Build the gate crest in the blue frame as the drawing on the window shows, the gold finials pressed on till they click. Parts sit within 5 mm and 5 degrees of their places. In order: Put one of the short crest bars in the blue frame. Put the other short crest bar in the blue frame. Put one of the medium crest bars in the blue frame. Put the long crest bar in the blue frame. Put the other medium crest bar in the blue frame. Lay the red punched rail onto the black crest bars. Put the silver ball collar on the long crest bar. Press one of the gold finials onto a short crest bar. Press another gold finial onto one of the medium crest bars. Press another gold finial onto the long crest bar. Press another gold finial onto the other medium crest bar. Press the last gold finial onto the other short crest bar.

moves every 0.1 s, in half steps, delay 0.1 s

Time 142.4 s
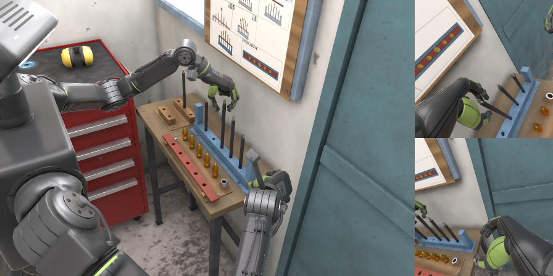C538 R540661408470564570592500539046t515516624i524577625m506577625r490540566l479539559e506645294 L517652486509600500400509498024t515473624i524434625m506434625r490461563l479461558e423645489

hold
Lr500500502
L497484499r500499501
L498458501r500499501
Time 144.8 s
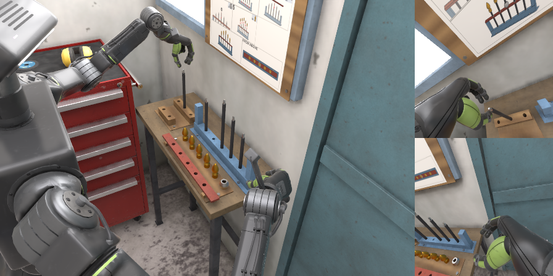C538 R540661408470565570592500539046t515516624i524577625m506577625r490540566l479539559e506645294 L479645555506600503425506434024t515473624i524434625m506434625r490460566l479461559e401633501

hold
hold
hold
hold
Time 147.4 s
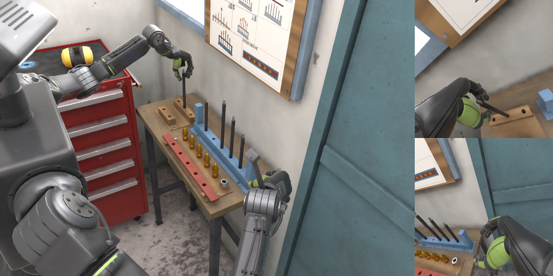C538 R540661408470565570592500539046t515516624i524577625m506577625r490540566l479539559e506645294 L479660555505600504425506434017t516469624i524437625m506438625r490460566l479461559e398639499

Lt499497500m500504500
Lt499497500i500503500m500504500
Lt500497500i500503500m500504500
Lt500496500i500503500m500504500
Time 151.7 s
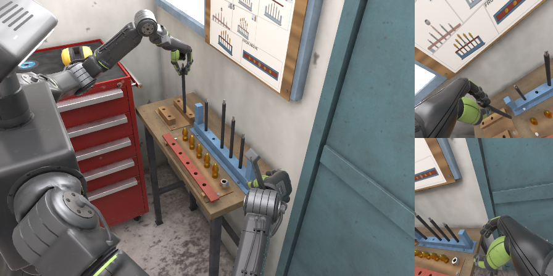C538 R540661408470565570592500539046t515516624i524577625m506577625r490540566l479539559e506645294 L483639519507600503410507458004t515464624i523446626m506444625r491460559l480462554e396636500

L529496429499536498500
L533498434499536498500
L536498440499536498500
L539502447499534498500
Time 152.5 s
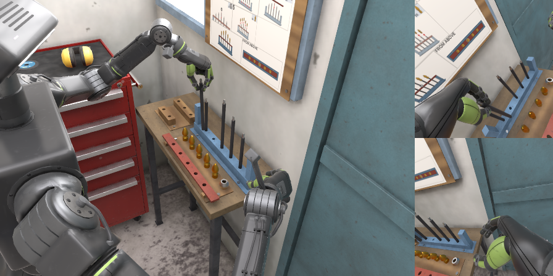C538 R540661408470564570592500539046t515516624i524577625m506577625r490540566l479539559e506645294 L500642499509600501401509493004t515464624i523446626m506444625r491460559l480462554e410640496

L541518494
L533518497
L522516500
L511510500
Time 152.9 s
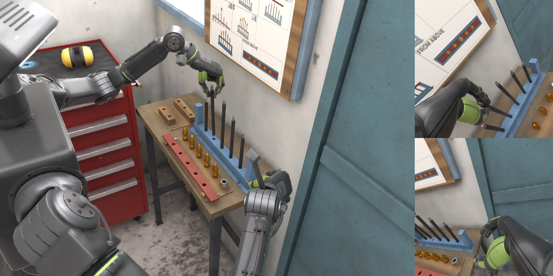C538 R540661408470564570592500539046t515516624i524577625m506577625r490540566l479539559e506645294 L508647499509600501401509493004t515464624i523446626m506444626r491460559l480462554e416641494

L504506500
L502504499
hold
hold
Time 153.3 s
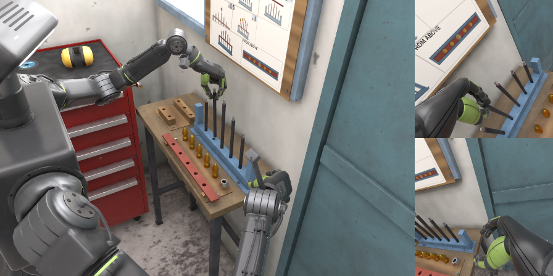C538 R540661408470564570592500539046t515516624i524577625m506577625r490540566l479539559e506645294 L509648499509600501401509493004t515464624i523446626m506444626r491460559l480462554e416642493

hold
hold
hold
hold
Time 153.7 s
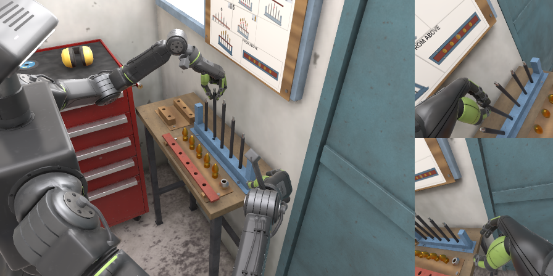C538 R540661408470564570592500539046t515516624i524577625m506577625r490540566l479539559e506645294 L509648499509600501401509493004t515464624i523446626m506444626r491460559l480462554e416642493

hold
hold
hold
L496496500
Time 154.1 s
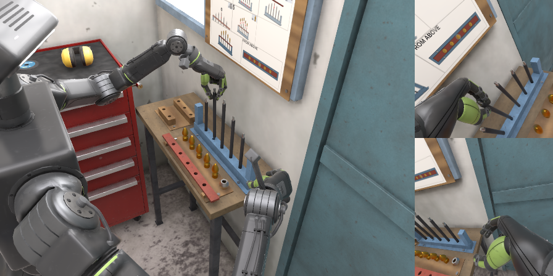C538 R540661408470564570592500539046t515516624i524577625m506577625r490540566l479539559e506645294 L509648499509600501401509493004t515464624i523446626m506444626r491460559l480462554e416642493

hold
hold
hold
L497498499
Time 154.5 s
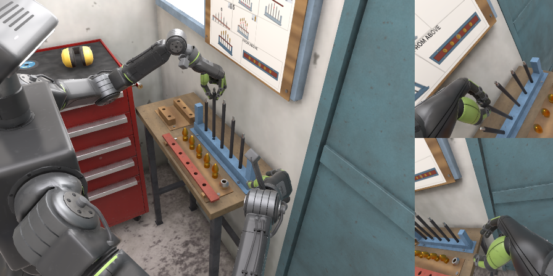C538 R540661408470564570592500539046t515516624i524577625m506577625r490540566l479539559e506645294 L509648499509600501401509493004t515464624i523446626m506444626r491460559l480462554e416642494

L497500499
L496500500
L496502500
L495504498
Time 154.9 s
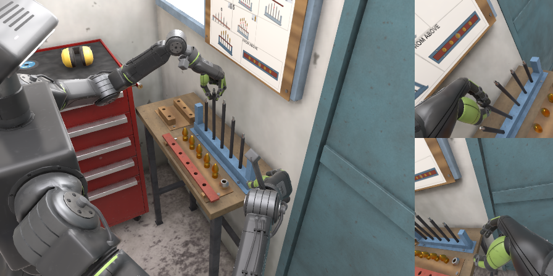C538 R540661408470564570592500539046t515516624i524577625m506577625r490540566l479539559e506645294 L509650499509600501401509493004t515464624i523446626m506444626r491460559l480462554e415642494

L497506497
L497506499
L497506499
L497504499
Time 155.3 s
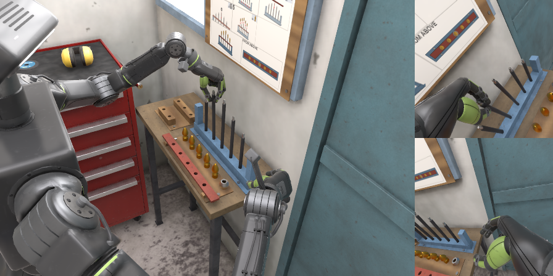C538 R540661408470564570592500539046t515516624i524577625m506577625r490540566l479539559e506645294 L509652499509600501401509493004t515464624i523446626m506444626r491460559l480462554e415643493

L497502499
hold
hold
hold
L502506499
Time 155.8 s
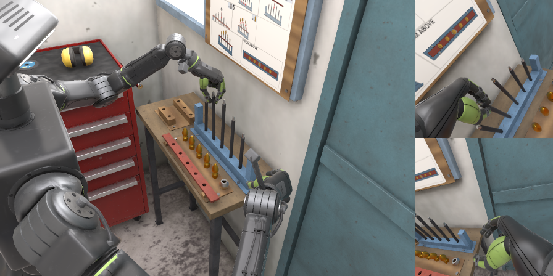C538 R540661408470564570592500539046t515516624i524577625m506577625r490540566l479539559e506645294 L508652499509600501401509493004t515464624i523446626m506444626r491460559l480462554e414644493

L506514500
L506520498
L502520499
L497522499
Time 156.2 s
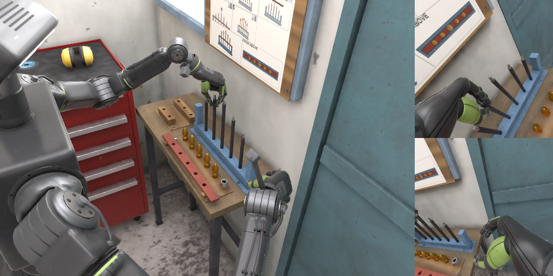C538 R540661408470564570592500539046t515516624i524577625m506577625r490540566l479539559e506645294 L510657499509600501401509493004t515464624i523446626m506444626r491460559l480462554e414645492

L497520499
L497510499
hold
hold
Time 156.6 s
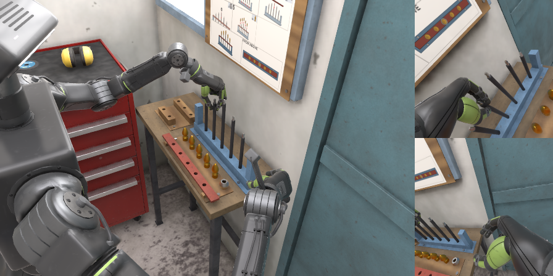C538 R540661408470564570592500539046t515516624i524577625m506577625r490540566l479539559e506645294 L510659499509600501401509493004t515464624i524446626m506444626r491460559l479462554e413647492

hold
Lt500496499i500502499m500502499l500500501
Lt500501500i500500501m500501500l500500501
L497498499t500502500i500498500m500498500l501500500
L497496499t500504500i500496500m500496500l500500499
Lt500509500i501488500m500489500r500500502l500500501
Li500489500m500490500
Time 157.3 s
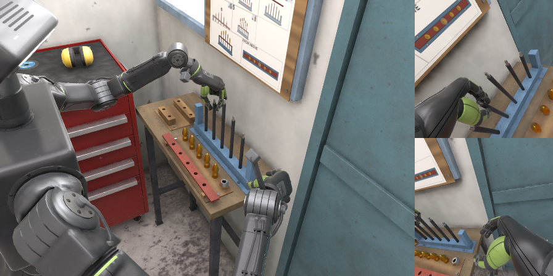C538 R540661408470564570592500539046t515516624i524577625m506577625r490540566l479539559e506645294 L510659499509600501401509493014t515469624i524440626m507439626r491460559l479462554e413647492

Lt500504500m500494500r499499504l500499504
Li499498500r499499504
R496498500 L500494500t500504500i500496500m500496500l500500503
R487506505497500499500 L500472500t500511500i500490500m500490500r500500502l500500502
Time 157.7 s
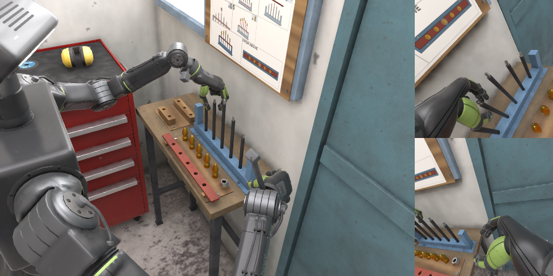C538 R540661408470565570592500539046t515516624i524577625m506577625r490540566l479539559e506645294 L510658499509600501401509493029t515475625i524431626m507431626r490459564l479461559e413647492

R478514514494498496500 L497446499t500510500r500500502
R468522522491496493500 L487432501497498499500
R461526527487498495500 L473436503494494500500
R457530531487498495500 L444466506487484501500
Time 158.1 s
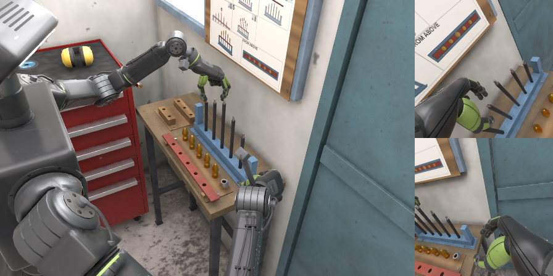C538 R534666412471570565591500541046t515516624i524577625m506577625r490540566l479539559e506649298 L507647499509600499401509491045t515483624i524423626m507423626r490459565l478461559e415641494

R455530532486496493500 L417498509480476504500
R455530532486496493500 L404520509476474504500
R457530531486496493500 L408528512476476504500
R457532531486496493500 L418544512477478501500
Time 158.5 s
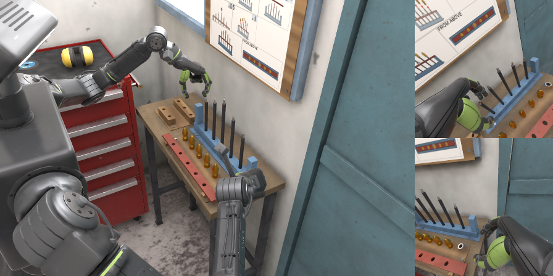C538 R525674419473578556590500544046t515516624i524577625m506577625r490540566l479539559e506654307 L488649501508598484404504472046t515484624i524423626m507423626r490459565l478461559e398645496

R457532531486496493500 L427560511480482498500
R458532528486498493500 L439576510481486495500
R458532528486498493500 L448586511482486492500
R460530528486496493500 L453590511482486492500
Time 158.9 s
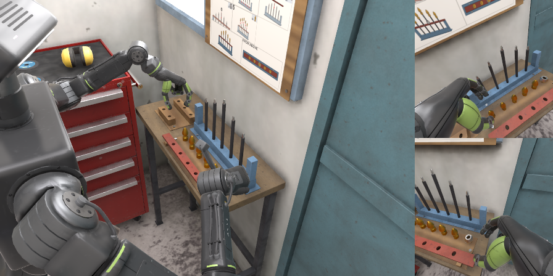C538 R515682426476585547589500546046t515516624i524577625m506577625r490540566l479539559e505660317 L475666504515594471409502459046t515484624i524423626m507423626r490459565l478461559e377651492

R463528526486496493500 L455588512482488494500
R475528517491498495500e495508530 L461584510484490494500
R484526509 L468574507487490495500
R494524502 L481560501
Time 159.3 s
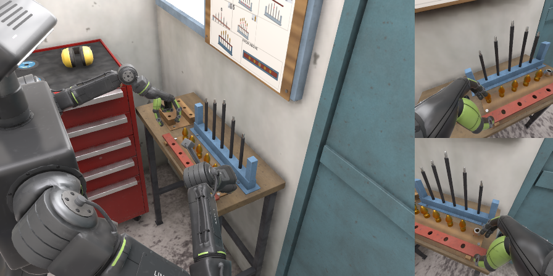C538 R509689430478589540588500547046t515516624i524577625m506577625r490540566l479539559e504662323 L466686506523589460413500451046t515484624i524423626m507423626r490459565l478461559e366657484

R497522499500500500500 L493544499
R498512496 L497522499500500500500
hold
R499498498 L498498496
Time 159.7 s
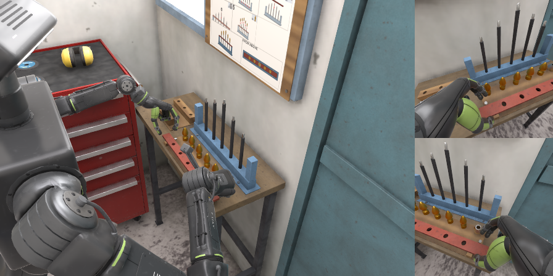C538 R509692430478589540588500547046t515516624i524577625m506577625r490540566l479539559e503664323 L466691506523589460413500451046t515484624i524423626m507423626r490459565l478461559e365659482

hold
R499498498
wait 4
L501496497
hold
hold
hold
